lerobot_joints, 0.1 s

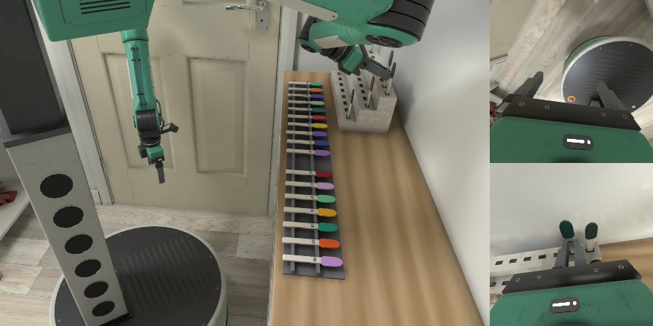R joints 71 28 -108 94 11 -93 119, 684 -209 981, 74 -50 -45, -56 -83 0, 11. L joints 27 33 -121 76 14 -36 104, 175 253 526, 0 0 -100, -2 -100 0, 110. Torso joints 797. Camera -77 -839 1412, 39 68 -62, 88 -48 1
{"right_j1.pos": 71.4, "right_j2.pos": 27.8, "right_j3.pos": -107.8, "right_j4.pos": 93.9, "right_j5.pos": 11.5, "right_j6.pos": -93.2, "right_j7.pos": 119.3, "right_grip.pos": 10, "left_j1.pos": 27.3, "left_j2.pos": 32.5, "left_j3.pos": -121.2, "left_j4.pos": 76.3, "left_j5.pos": 13.7, "left_j6.pos": -36.4, "left_j7.pos": 104.3, "left_grip.pos": 100, "t1.pos": 797.2}

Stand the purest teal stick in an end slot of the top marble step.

{"right_j1.pos": 70.7, "right_j2.pos": 27.0, "right_j3.pos": -108.9, "right_j4.pos": 92.4, "right_j5.pos": 10.6, "right_j6.pos": -92.8, "right_j7.pos": 120.4, "right_grip.pos": 6, "left_j1.pos": 27.2, "left_j2.pos": 32.4, "left_j3.pos": -121.2, "left_j4.pos": 76.1, "left_j5.pos": 13.7, "left_j6.pos": -36.3, "left_j7.pos": 104.3, "left_grip.pos": 100, "t1.pos": 798.0}
